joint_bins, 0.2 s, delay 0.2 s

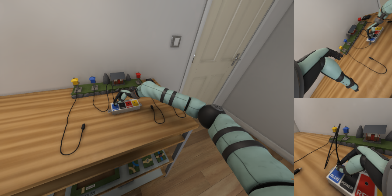R joints 85 42 -61 72 116 -43 44, 655 14 52, -23 73 -64, 95 31 1, 0, tips 15 31 104, 13 49 107, 6 38 53. L joints 127 94 -66 110 139 -110 75, 456 271 311, 0 0 -100, -99 16 0, 81, tips 13 10 103, 18 -89 104, 3 -90 105. Torso joints 160. Base. Camera 209 -24 407, 77 -24 -59, -26 -96 6

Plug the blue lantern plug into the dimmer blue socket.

127 129 128 130 127 129 129 0 129 130 126 129 126 126 128 128 128 128 128 128 128 128 128 128 255 128 128 128 128 128 128 128 128 128 128 128 128 128
